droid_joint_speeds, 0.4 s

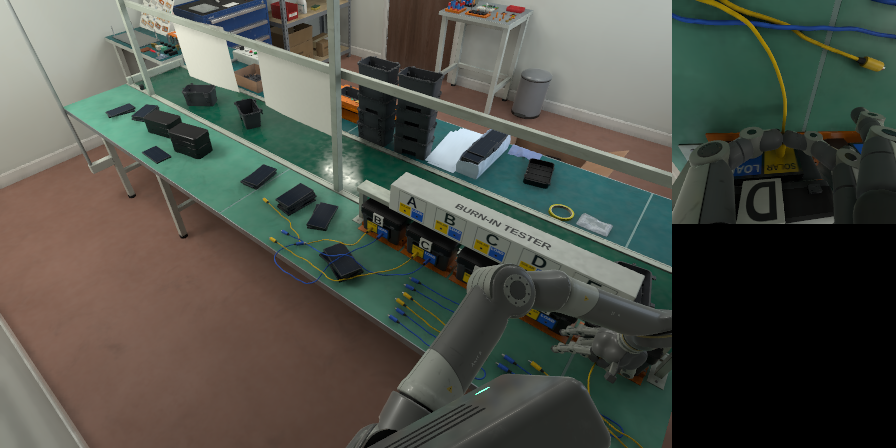R joints 85 69 -56 73 -84 -79 50, -178 -673 800, 15 -21 -97, 99 5 14, 0, tips 0 -14 159, 30 96 176, 0 8 161, -30 95 176. Torso joints 704. Base. Camera -42 220 1868, 49 -55 -68, -76 -65 -3

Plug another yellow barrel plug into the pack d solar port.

[0.00, 0.00, 0.00, 0.00, 0.00, 0.00, 0.00, 0.89, 0.000, -0.033, 0.008, 0.000, 0.057, -0.038, 0.000, 0.050, 0.014, 0.000, 0.064, -0.042, 0.000, 0.000, 0.000, 0.000]
